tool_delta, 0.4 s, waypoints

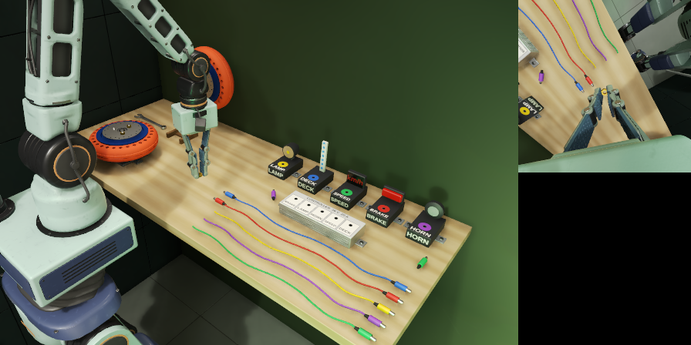R -151 616 955, 0 100 -1, -85 0 -53, 12. Base. Camera 1621, 0 55 84, 100 -1 0

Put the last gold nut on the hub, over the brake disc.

R402528492500499425488 B500500500
